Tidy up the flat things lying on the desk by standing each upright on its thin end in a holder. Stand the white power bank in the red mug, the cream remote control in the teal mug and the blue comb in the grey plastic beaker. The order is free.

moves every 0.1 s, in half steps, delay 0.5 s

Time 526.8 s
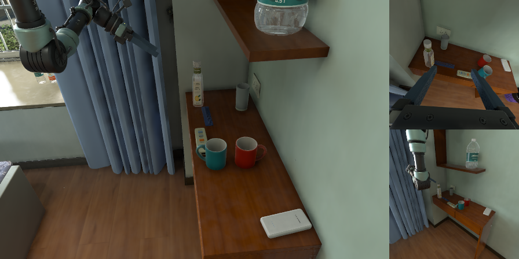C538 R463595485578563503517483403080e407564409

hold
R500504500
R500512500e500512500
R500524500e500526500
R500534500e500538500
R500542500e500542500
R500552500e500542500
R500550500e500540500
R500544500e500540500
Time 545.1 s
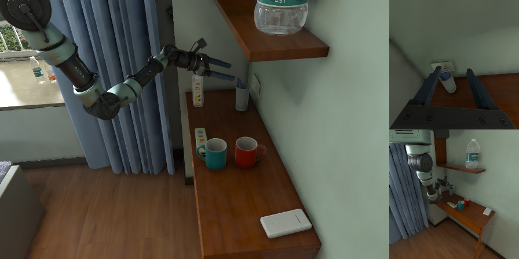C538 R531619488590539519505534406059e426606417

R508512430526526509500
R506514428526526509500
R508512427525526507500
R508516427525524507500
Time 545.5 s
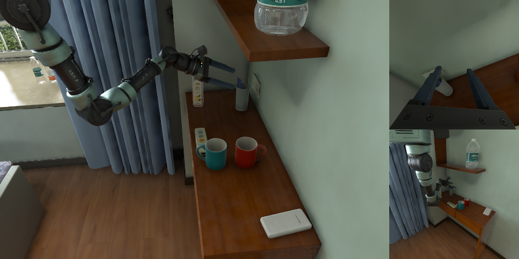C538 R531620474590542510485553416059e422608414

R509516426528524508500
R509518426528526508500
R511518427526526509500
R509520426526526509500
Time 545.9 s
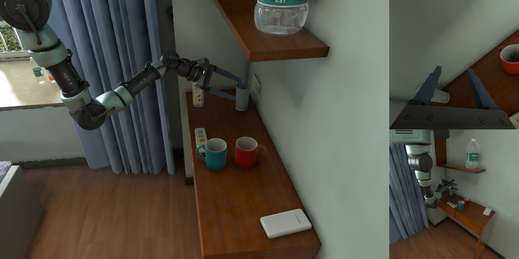C538 R532623458588547501466566434059e418609411

R508520427526526509500
R508522427526524509500
R511522427526524509500
R511522427526526509500
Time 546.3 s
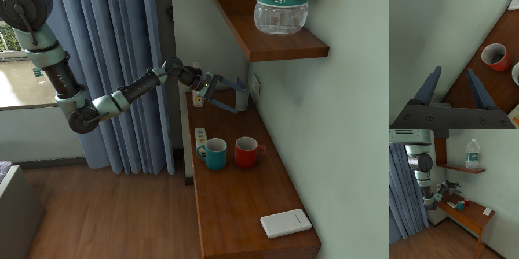C538 R534626442585552494451576456059e415609409

R511522427526526509500
R510524430526526509500
R510526430526526509500
R510526430526524509500
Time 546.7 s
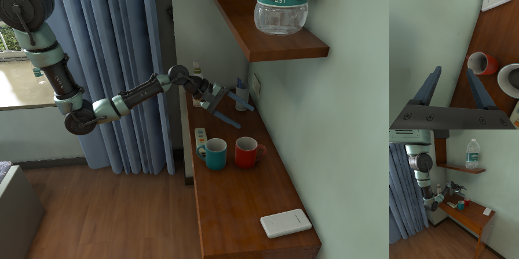C538 R536631425580559490440578483059e415609408

R509528431526524509500
R510526433528526508521
R510526435528526508500
R510528435526524509500
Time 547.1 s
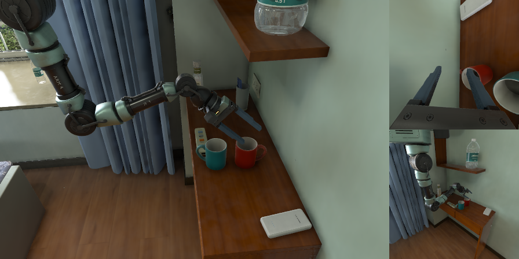C538 R538636410574566488434575511059e419609407

R511530437526524509500
R510528438526526509500
R510528441526526509500e539488493
R509528444526526509500
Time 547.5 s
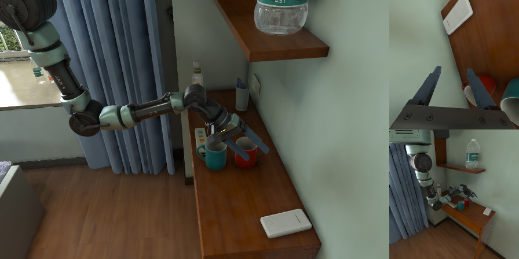C538 R540642394567573489435565539074e424608405

R509526450526524509500
R508526445526524509500
R508528451526526509500
R507526457526526509500
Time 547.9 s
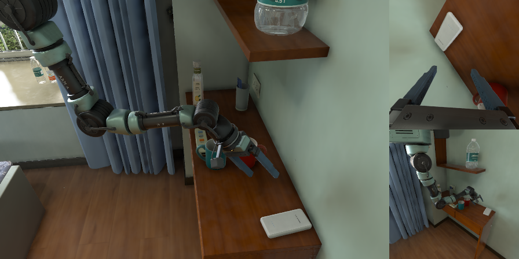C538 R543648381560579493441551563080e432605402

R507526462526526509500
R505526466526524509500
R503524473522522507500
R503522479521520506500
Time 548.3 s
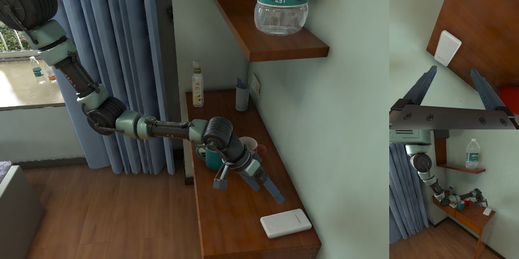C538 R545655369554584499452532582080e442601398

R502522490515516505500
R500518497511510504500
R500512500
R500504500500502500500
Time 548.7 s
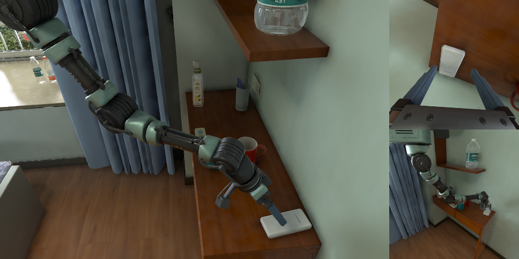C538 R546660361549587506468511594080e450596393

hold
hold
R500508500
R502516499
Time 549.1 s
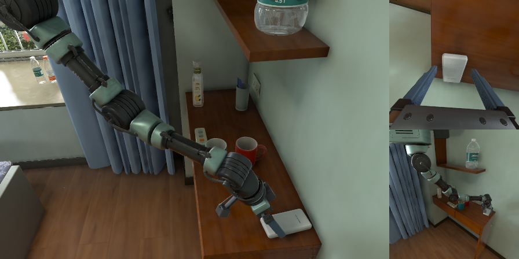C538 R546665359547587511477500597080e453593390

R502518499
R502520499
R500518500
R500512500
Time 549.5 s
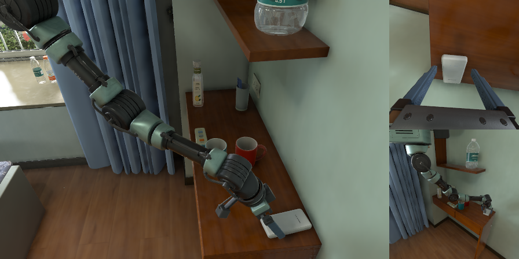C538 R546665359547587511478500598080e453593390

hold
hold
R500500500500500500460
R500500500500500500460
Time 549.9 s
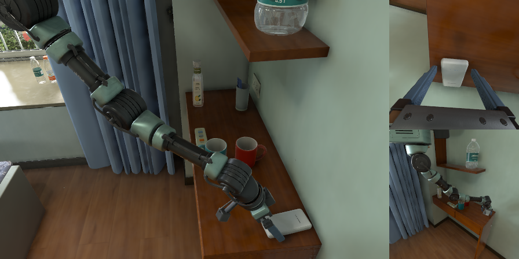C538 R546669359547587511478500597080e454592389

R500500500500500500460
R500500500500500500460
R500500500500500500490
R500500500500500500490
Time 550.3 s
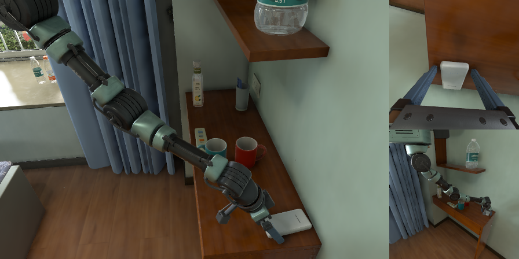C538 R547670359547587511478500597080e454591389

R500500500500500500490
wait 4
R500492500
R498482501500498500500
R495474504497496500500
R490472506492492499500
R484470509486486502500
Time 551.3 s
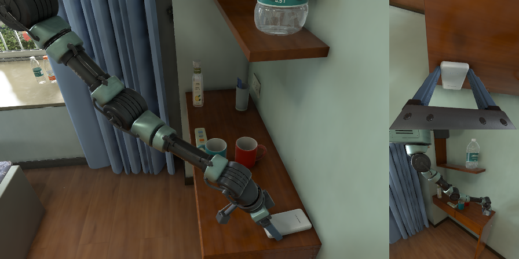C538 R546670359547587511478500597061e454591389

R482470513481482503500
R483468517477478501500
R482468519474476501500
R484468522474476504500
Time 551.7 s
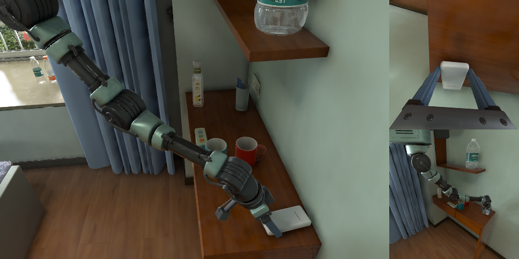C538 R545666360546588509474503597061e452594391

R487466522474476504500
R490464522473474502500
R490466525473474502500
R491464526474474504500
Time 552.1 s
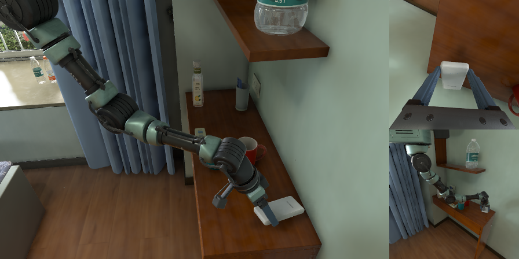C538 R541659363543590501459518589061e446599395

R494464529474474504500
R495464528474476504500
R495464528474476504500
R495464531474474504500
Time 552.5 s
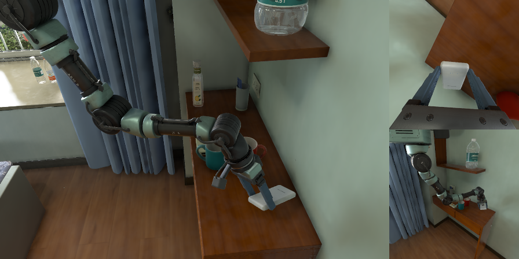C538 R538652368541591490442534574061e441602399

R495464531473474502500
R498464531474474501500
R499464533476474503500
R496464532474476504500
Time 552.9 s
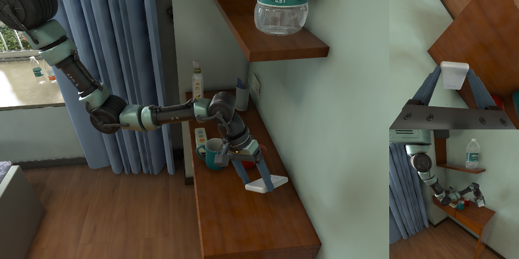C538 R537644375540589480428544554061e439603401

R498464534473476502500
R498466534473474502500
R499466533474474504500
R501466534474476504500
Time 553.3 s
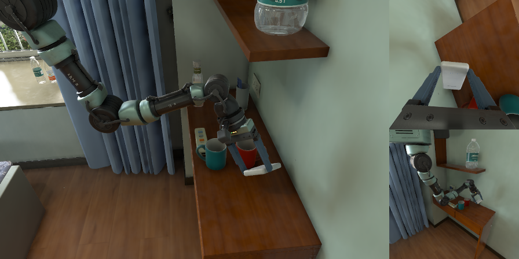C538 R536637381543586471419551529061e437604404

R502468536473476502500
R500470537473474502500
R499474538474474504500
R499476535474476504500
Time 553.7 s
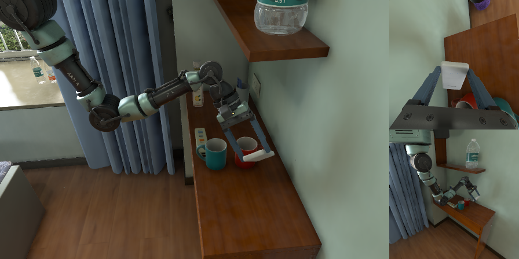C538 R536629389547580462414551502061e436604406

R500478537474476504500
R500482540474474504500
R500486540473474502500
R500488540473474502500
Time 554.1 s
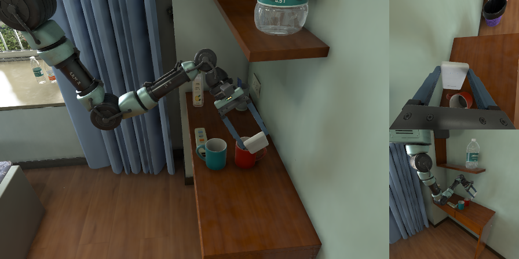C538 R536623397552573456415546475061e435605408

R500492540474474504500
R502496538474474504500
R502500536473476502500
R502502536473476502500
